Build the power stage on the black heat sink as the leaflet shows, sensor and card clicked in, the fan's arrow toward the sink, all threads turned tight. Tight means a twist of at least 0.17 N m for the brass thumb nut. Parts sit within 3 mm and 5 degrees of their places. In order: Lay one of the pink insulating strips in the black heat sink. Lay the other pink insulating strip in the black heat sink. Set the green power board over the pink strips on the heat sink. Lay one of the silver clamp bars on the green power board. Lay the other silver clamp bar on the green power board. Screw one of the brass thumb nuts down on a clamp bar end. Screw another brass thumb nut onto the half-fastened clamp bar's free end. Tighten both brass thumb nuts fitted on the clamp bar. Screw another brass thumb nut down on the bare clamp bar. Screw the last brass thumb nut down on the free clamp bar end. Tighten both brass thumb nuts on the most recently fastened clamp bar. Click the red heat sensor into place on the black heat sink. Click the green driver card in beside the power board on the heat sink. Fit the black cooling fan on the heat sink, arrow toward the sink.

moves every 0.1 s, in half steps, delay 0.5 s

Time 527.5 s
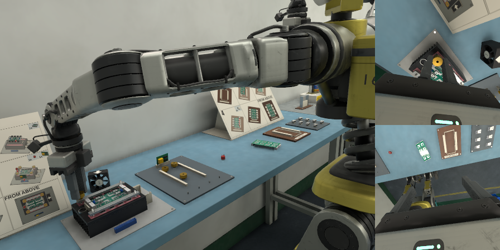C516 R601515519500600500575500566110e672468510 L426585415500600500542500591022e476509367

L499502502500450500508
L500502502500404502500e498494500
L500500500500384502500
L500498500500382500500
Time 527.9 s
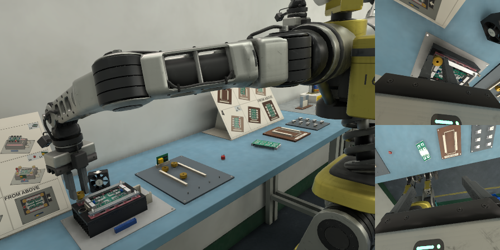C516 R601515519500600500575500566110e672468510 L426585415501600500560500580022e476509367

L500500498500382500500
L500500500500382500500e501496498
L500498500500382500500
L500498500500382500500
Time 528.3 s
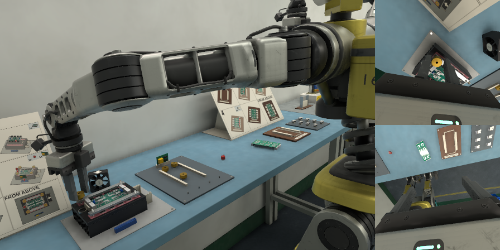C516 R601515519500600500575500566110e672468510 L426586415500600500516500599030e476509367

L500502500500382500500e501496498
L500500500500382500500
L500498500500382500500
L500500500500382500500
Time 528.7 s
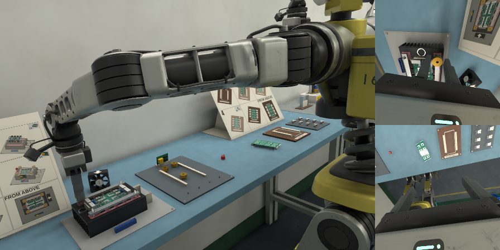C516 R601515519500600500575500566110e672467510 L426585415500600500432500574030e476508367

L500502500500382500500e499496502
L500502500500382500500
L500498500500382500500
L500500500500382500500e498494500
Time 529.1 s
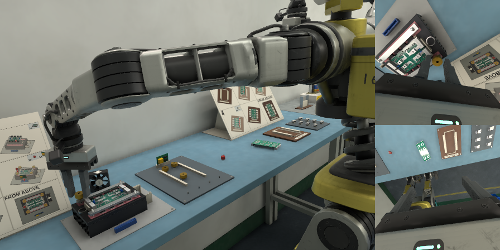C516 R601515519500600500575500566110e672468510 L426585415500600500400500493030e476508367

L500500500500382500500
L500498500500382500500
L500500498500382500500
L500502498500382500500
